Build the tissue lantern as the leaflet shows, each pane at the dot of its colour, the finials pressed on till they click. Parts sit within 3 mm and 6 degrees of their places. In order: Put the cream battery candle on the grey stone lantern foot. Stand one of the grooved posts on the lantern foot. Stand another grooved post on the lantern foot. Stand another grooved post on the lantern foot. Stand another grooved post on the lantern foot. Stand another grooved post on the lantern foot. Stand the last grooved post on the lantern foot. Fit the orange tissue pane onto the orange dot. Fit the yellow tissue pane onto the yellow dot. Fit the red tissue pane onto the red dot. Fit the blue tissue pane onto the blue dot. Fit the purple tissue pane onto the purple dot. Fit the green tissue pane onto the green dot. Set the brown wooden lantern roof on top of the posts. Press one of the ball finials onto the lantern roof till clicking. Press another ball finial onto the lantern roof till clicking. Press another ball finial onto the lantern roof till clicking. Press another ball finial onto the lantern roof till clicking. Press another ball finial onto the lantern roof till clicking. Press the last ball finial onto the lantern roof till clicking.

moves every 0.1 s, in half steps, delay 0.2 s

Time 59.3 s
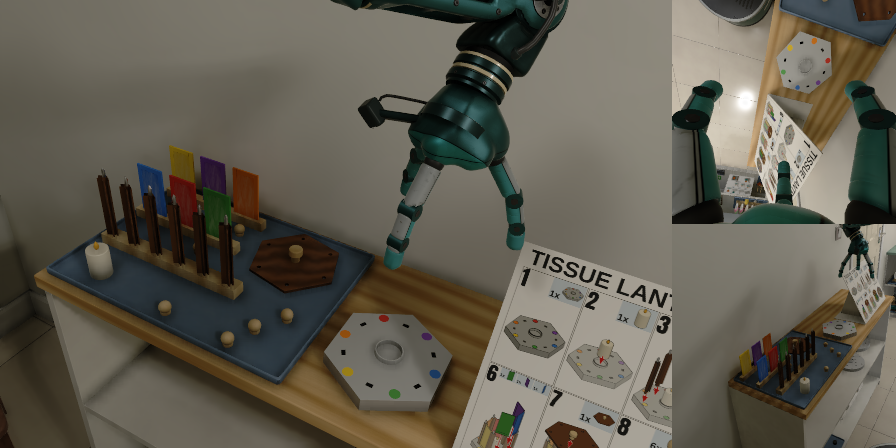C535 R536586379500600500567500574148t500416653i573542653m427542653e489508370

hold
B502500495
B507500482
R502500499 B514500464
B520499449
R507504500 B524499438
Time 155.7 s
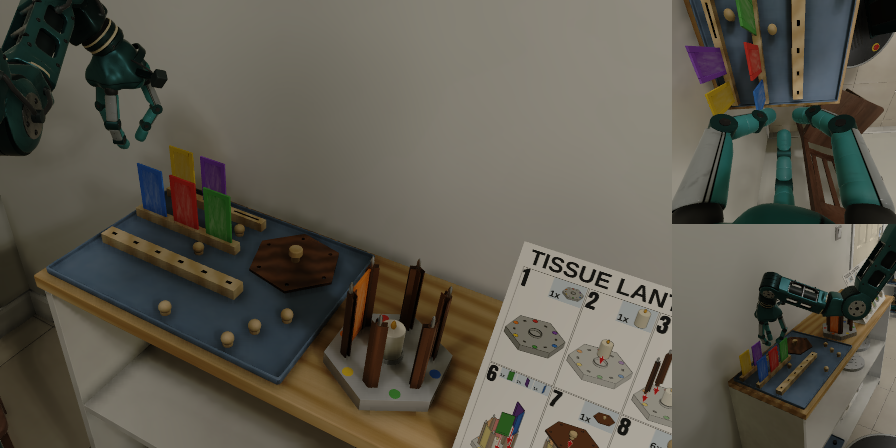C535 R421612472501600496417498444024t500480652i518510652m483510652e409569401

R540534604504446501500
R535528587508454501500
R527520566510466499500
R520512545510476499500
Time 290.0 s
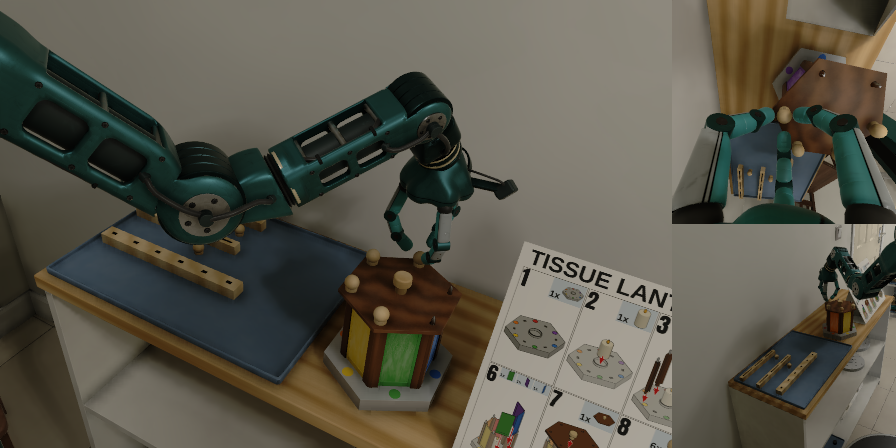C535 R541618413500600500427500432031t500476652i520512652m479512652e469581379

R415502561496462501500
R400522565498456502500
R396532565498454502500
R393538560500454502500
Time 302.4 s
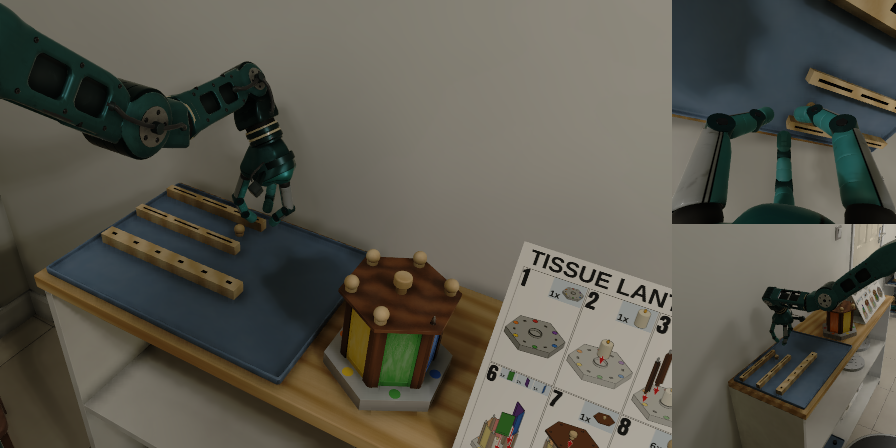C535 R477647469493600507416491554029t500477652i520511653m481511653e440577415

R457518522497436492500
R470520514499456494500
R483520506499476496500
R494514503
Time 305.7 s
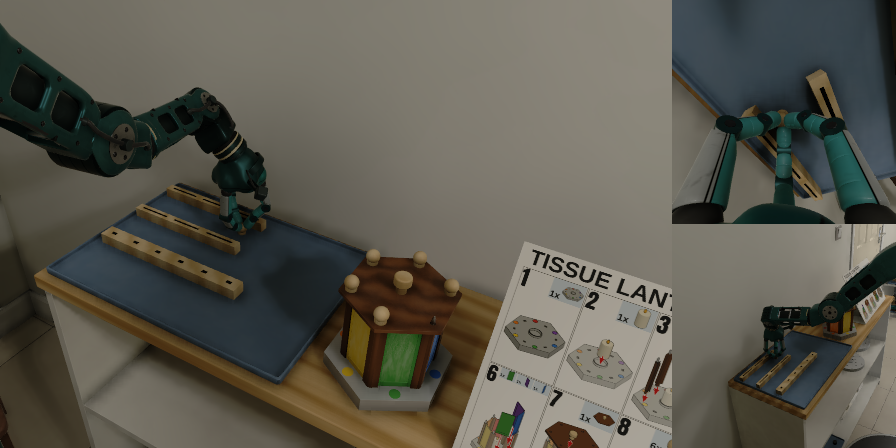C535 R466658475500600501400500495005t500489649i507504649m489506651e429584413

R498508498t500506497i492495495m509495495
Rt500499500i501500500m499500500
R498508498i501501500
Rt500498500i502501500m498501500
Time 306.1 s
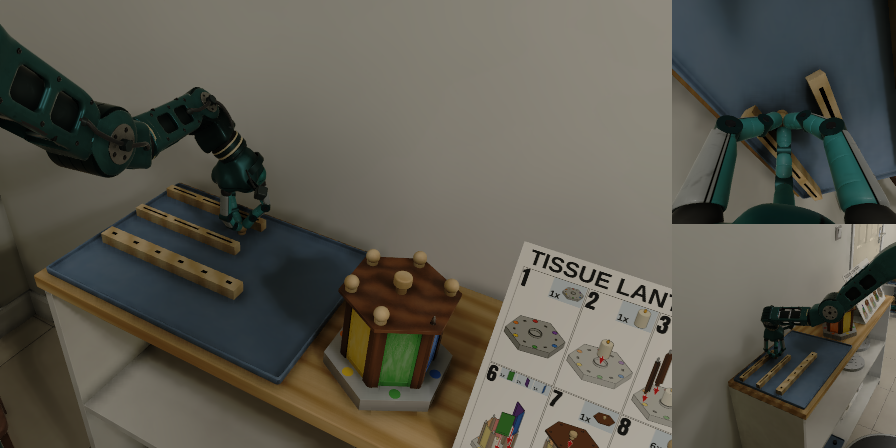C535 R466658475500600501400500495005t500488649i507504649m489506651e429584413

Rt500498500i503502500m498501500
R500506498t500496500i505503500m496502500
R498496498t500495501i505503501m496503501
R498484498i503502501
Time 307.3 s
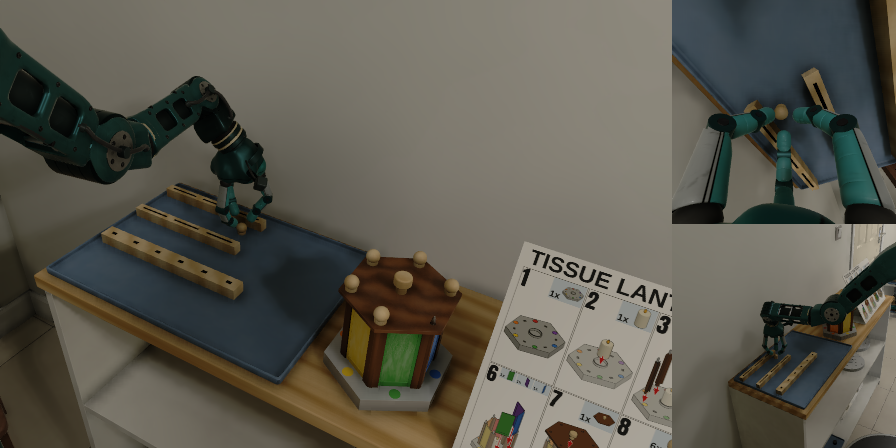C535 R465653475500600500400500495027t500479652i519511652m481511652e428585411

hold
R500502502
R501508506
R501516504
R500522500
R500522500
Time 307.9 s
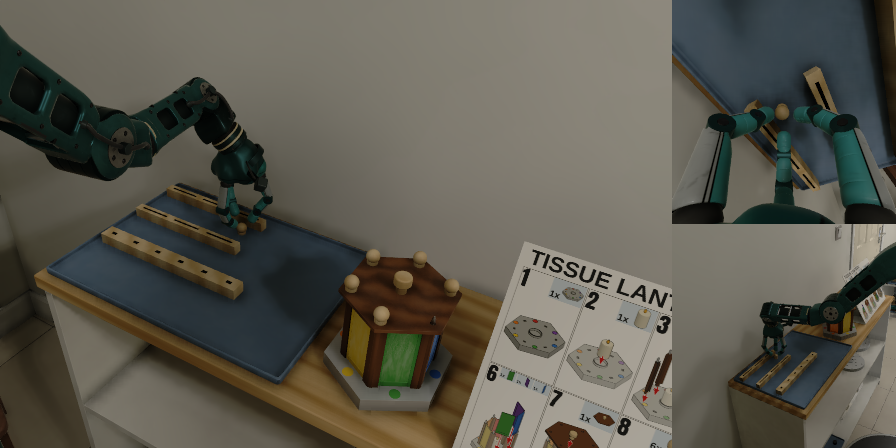C535 R465654475500600500400500495029t500478653i519511652m480511652e429585412

R500518500
R500512500
R500506500
hold
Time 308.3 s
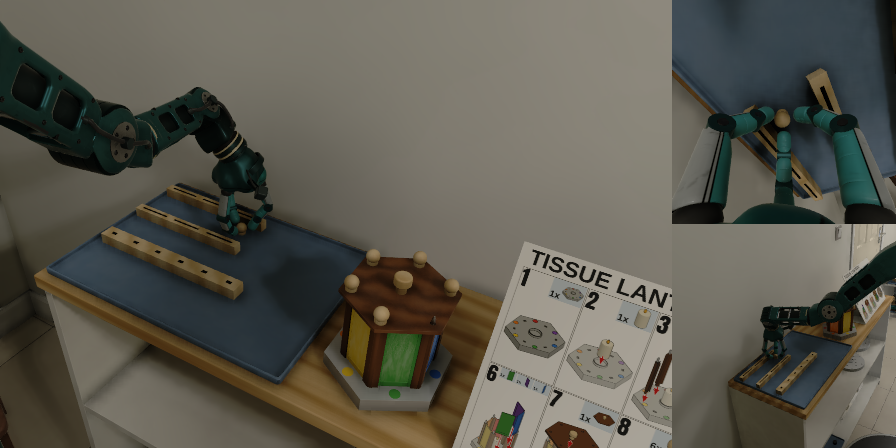C535 R465659475500600500400500495029t500478653i519511652m480511652e429583413

hold
Rt500503500i498499500m502499500
Rt500505500i496498500m504498500
Rt500505500
Rt500505500i496498500m504498500
Rt500505500i496498500m504498500
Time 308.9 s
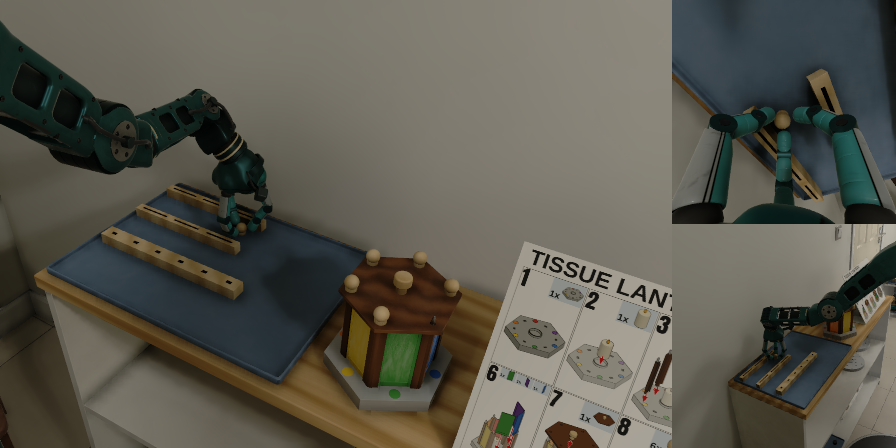C535 R466659475500600500400500495023t500481653i517510652m482510652e429583413

Rt500505500i496498500m504498500
Rt500501500i499500500m501500500
R500502500t500513493i484491490m516491490
Rt500525484i470482476m531482476
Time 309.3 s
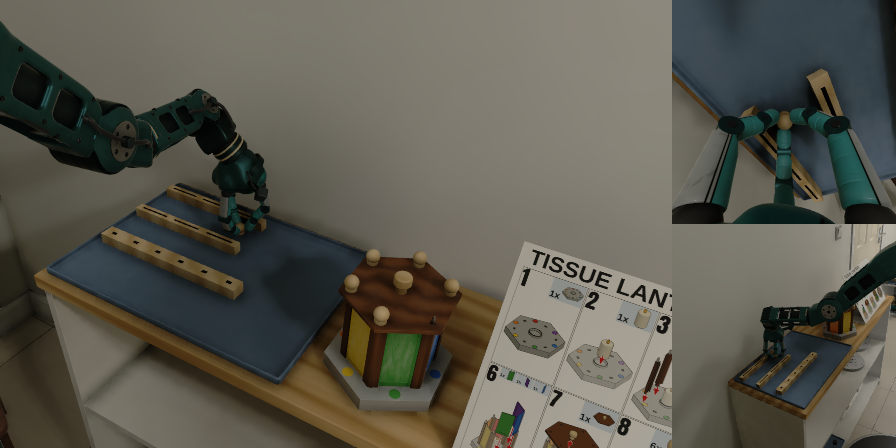C535 R466659475500600500400500495017t500485653i515508653m485509653e429583413

Rt500533475i461478463m539477463
Rt500532477i463478465m538478465
Rt500531478i463479466
Rm537479466
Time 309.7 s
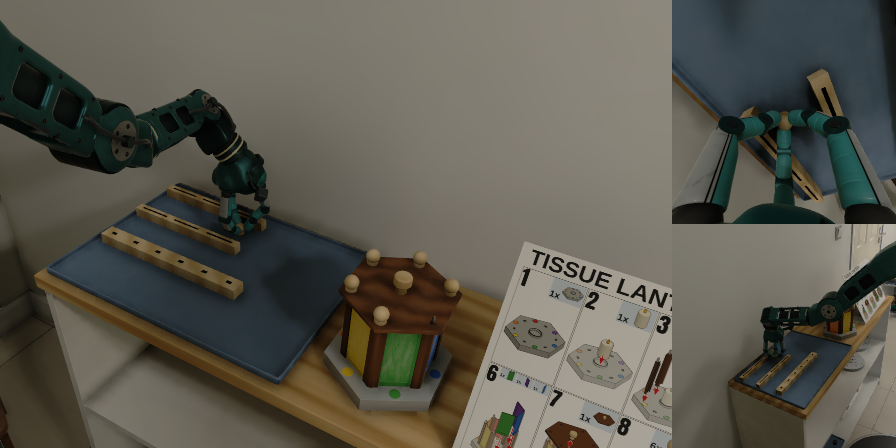C535 R466659475500600500400500495011t500488651i512507651m487507651e429583414

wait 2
R500482500
R502464498498502500500
R516444486498508500500
R536430473498514502500
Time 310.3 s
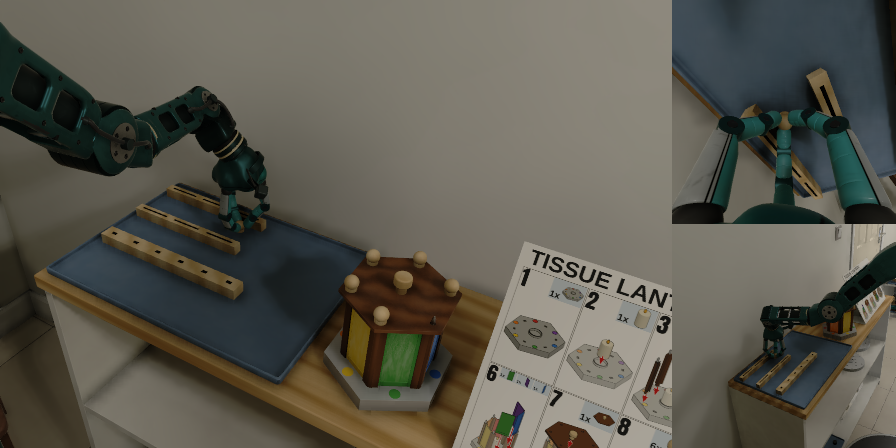C535 R466656475500600500400500495011t500488651i512507651m487507651e429584413

R559428451497524504500
R577428436496532503500
R587434425496536501500
R589438423496538501500
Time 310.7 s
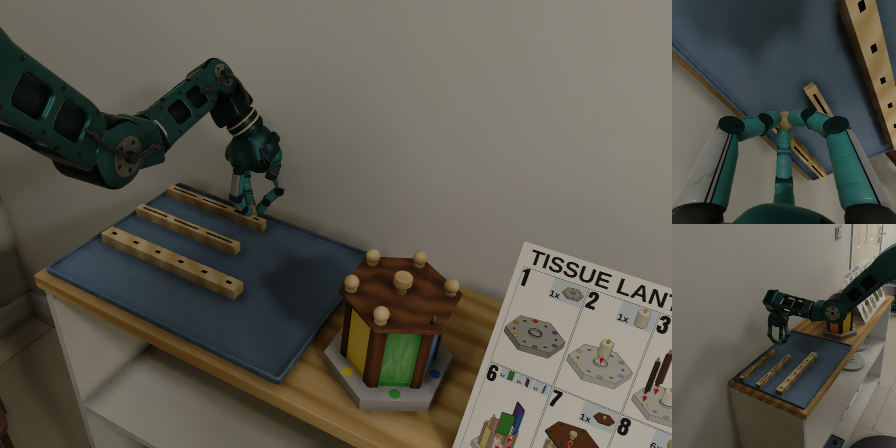C535 R477640466498600499401498512011t500488651i512507651m487507651e434586408

R588442419496540501500
R588444417496540501500
R586446413498540500500
R585448410498542500500
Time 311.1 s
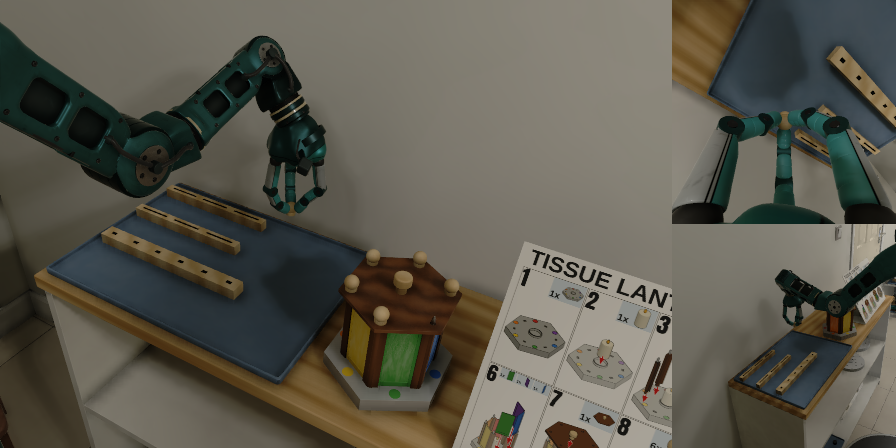C535 R496627448496600497408498540011t500488651i512507651m487507651e445584404

R583450410498542500500
R581454408498540500500
R580458402498538498500
R576464399498536498500
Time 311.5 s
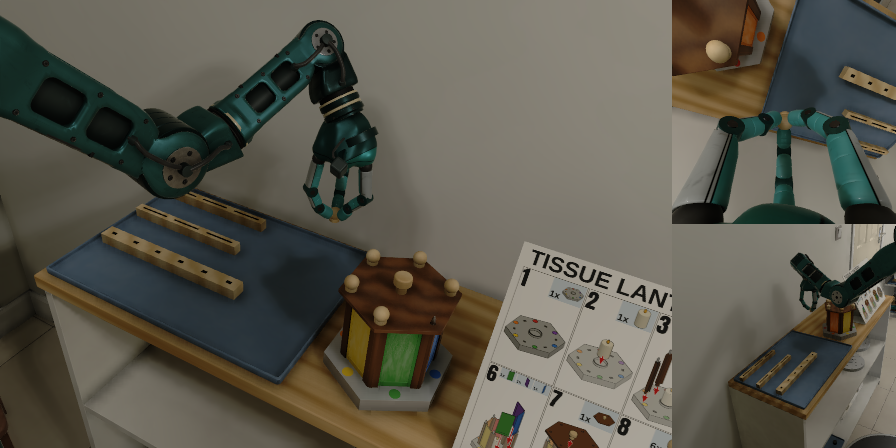C535 R512617431496600498423498563011t500488651i512507651m487507651e454581401

R573474395498536498500
R571482392498534498500
R567496390501532496500
R561508391501528496500
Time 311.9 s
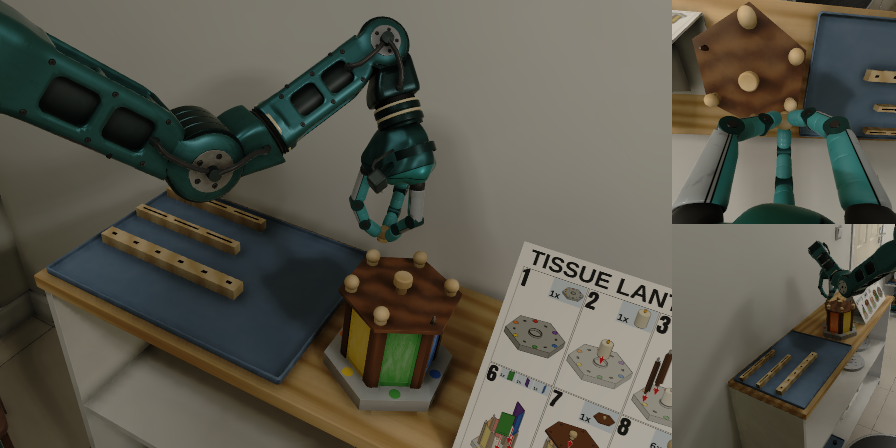C535 R531610406497600499446499584011t500488651i512507651m487507651e469575390

R549522404501522496500
R538528426501516496500
R522532457499510496500
R509530481
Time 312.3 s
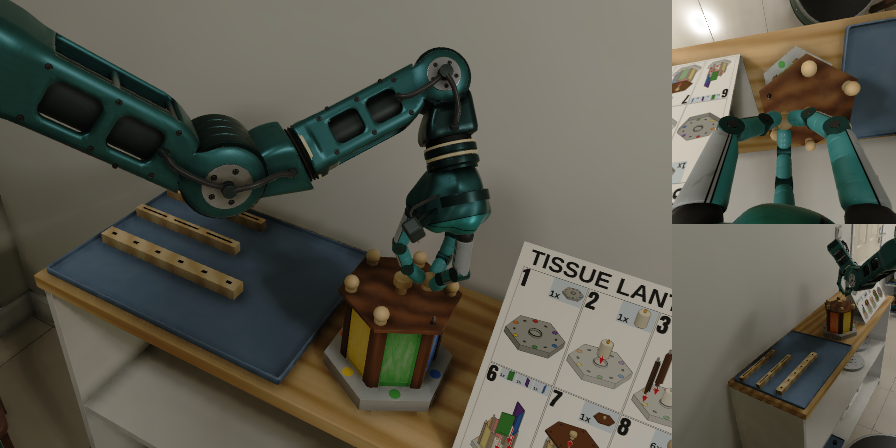C535 R541613387498600500460499592011t500488651i512507651m487507651e475573382

R501520496
R500506500
hold
hold
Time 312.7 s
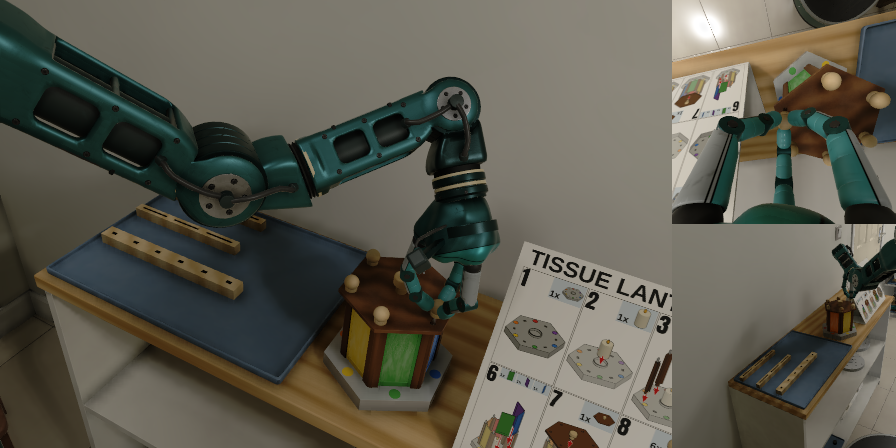C535 R543618383500600500463500593011t500488651i512507651m487507651e475574378

hold
R498502500
R496504499
R496504499
R498504500
R500510500
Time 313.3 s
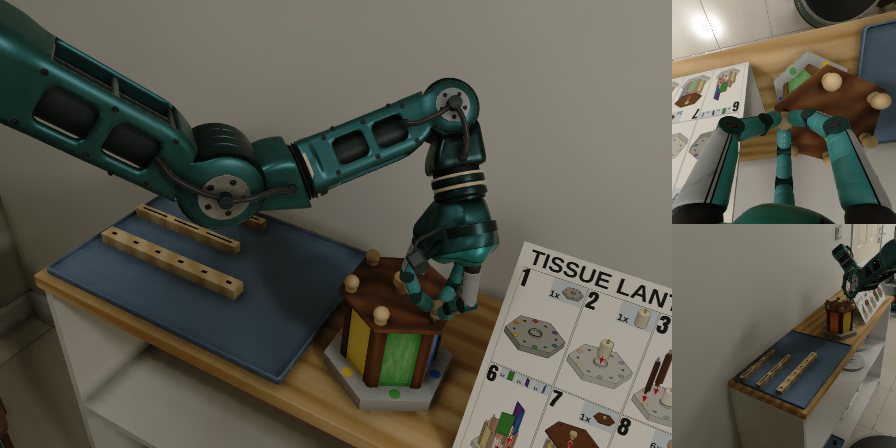C535 R543619383500600500463500593011t500488651i512507651m487507651e475575378

R500518500
R498524500
R498524500
R496522499
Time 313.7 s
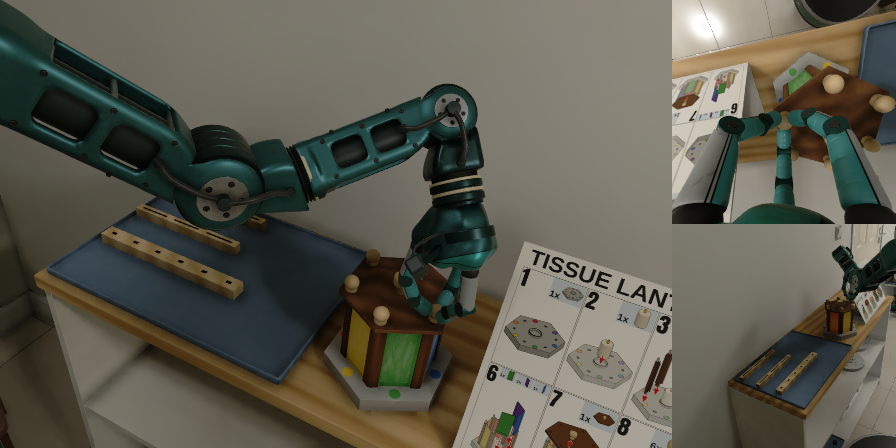C535 R543621382500600500463500593011t500488651i512507651m487507651e475575378

R496526499
R498526502
hold
hold
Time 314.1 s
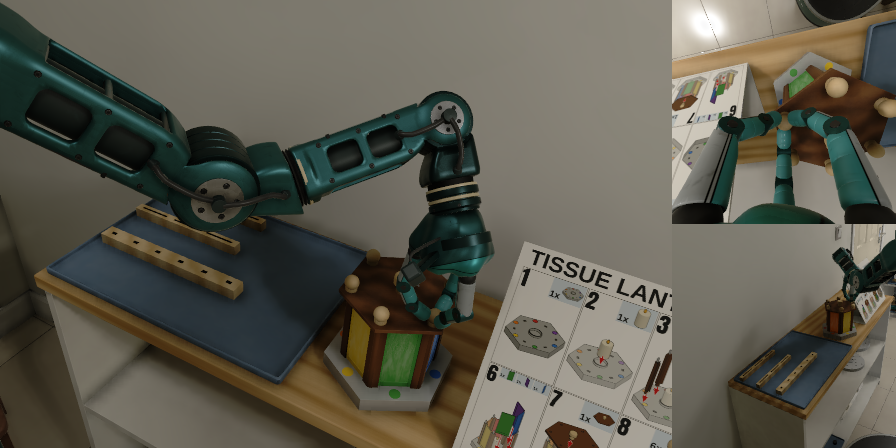C535 R543622382501600500463501593011t500488651i512507651m487507651e474576378

hold
R498514502t500524485i470483477m530483477
R498504502t500509496i489493494m511493494
R500502502t500499500i500500501m500500501
Rt500499500i501500500m499500500
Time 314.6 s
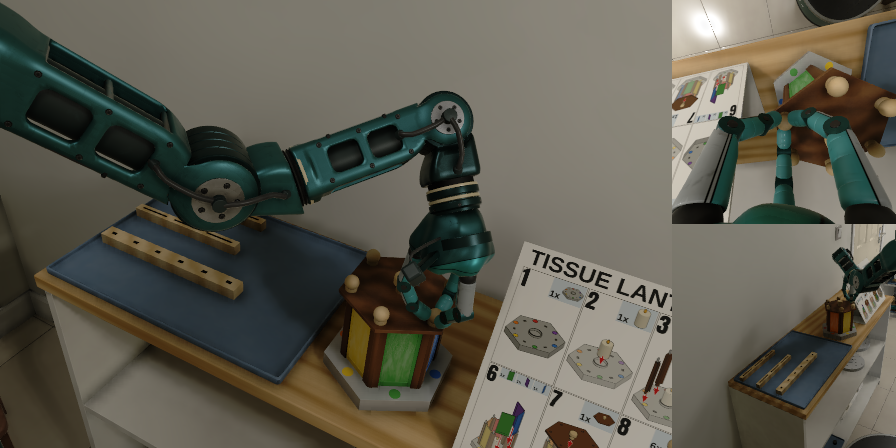C535 R543622382501600500463501593011t500488651i512507651m487507651e474576378

Rt500499499i501501499m499501499
R498500500t500499499i501501499m499501499
R500482500t500494500i505503500m495503500
R501458496t500490501i507504501m493504501
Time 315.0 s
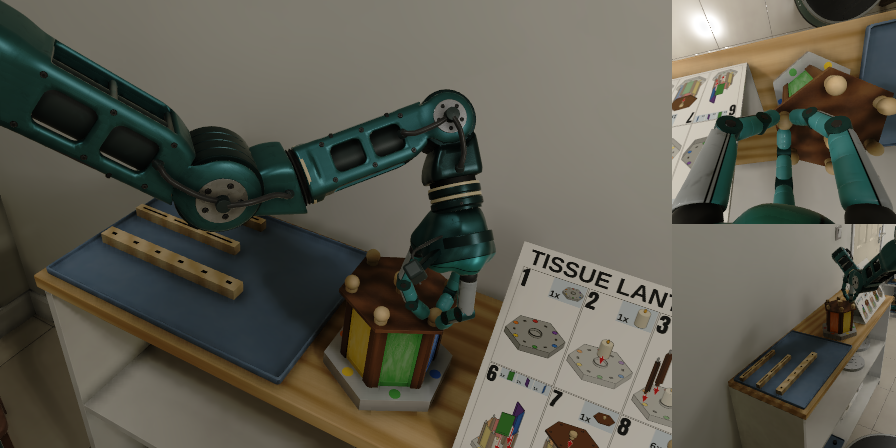C535 R543622383500600500463500593017t500485651i515508651m485509651e474576378

R493436477498500498500i506503501m495503501
R484426453497500494500t500496501
R478432439495500489500t500494500i506503500m495503500
R475448434494500487500t500489500i510506500m490506500
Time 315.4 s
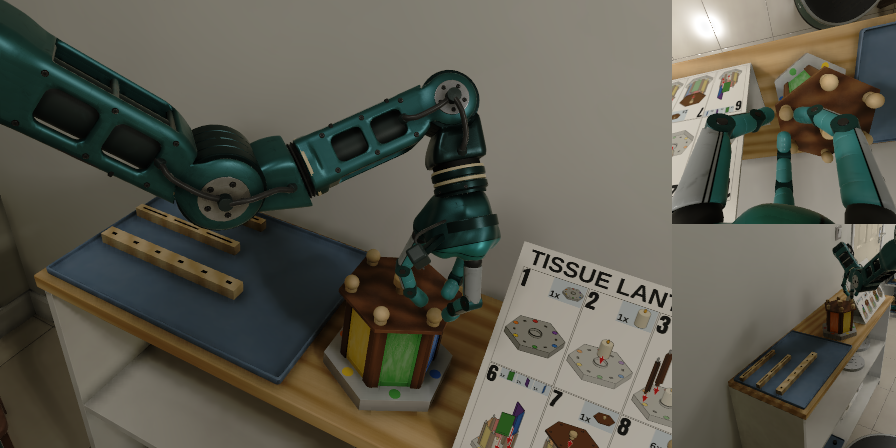C535 R542614381501600499463501593031t500476652i520512652m479512652e475575378

R479468449492500487500t500487500i512507500m488507500
R486480466493500491500
R494490485497500496500
hold
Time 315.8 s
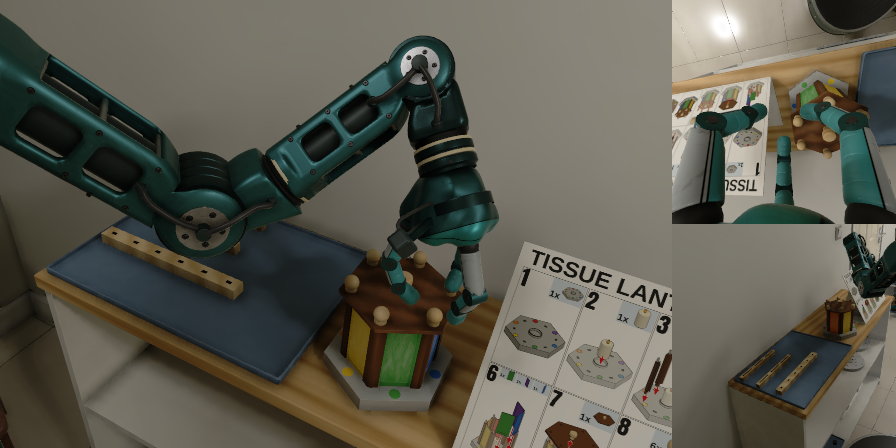C535 R537602367512599495463509592054t500464652i530518652m470517652e470582372

hold
hold
hold
hold
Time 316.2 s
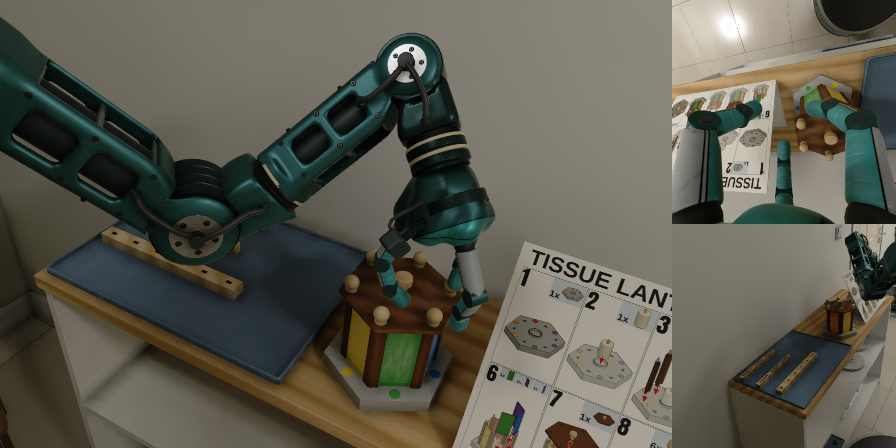C535 R537601366513599494463511592061t500462652i534519652m467519652e470582372

hold
hold
hold
hold
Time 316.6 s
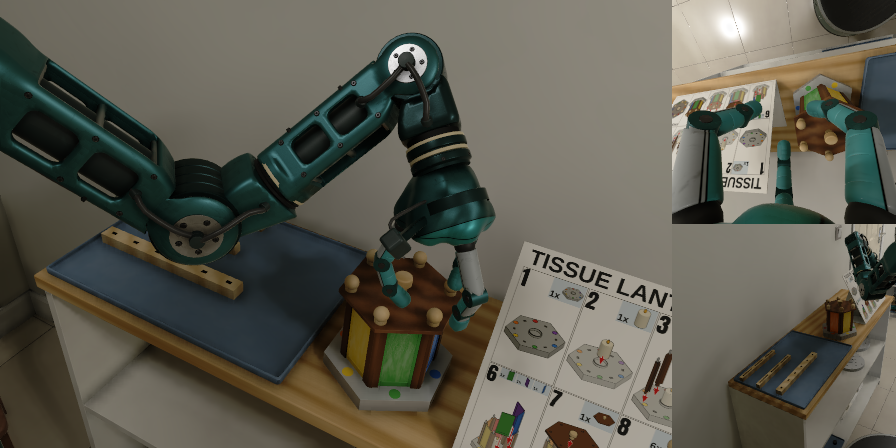C535 R537601366513599494463511592061t500462652i534519652m467519652e470582372

hold
hold
hold
hold
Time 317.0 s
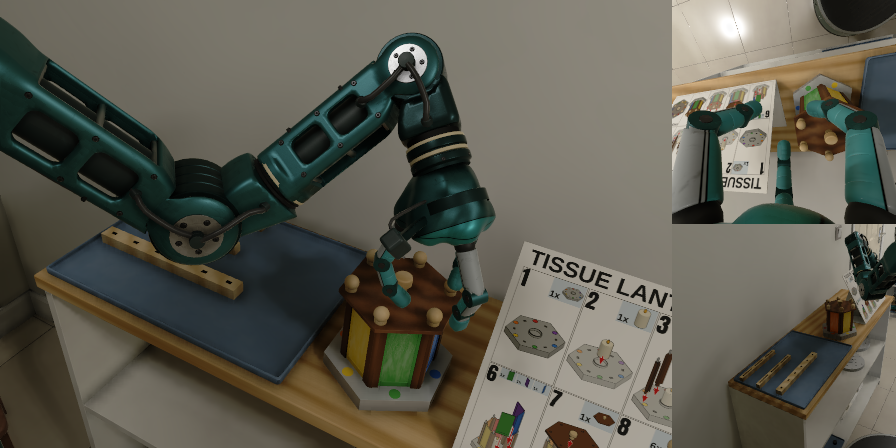C535 R537601366513599494463511592061t500462652i534519652m467519652e470582372

done
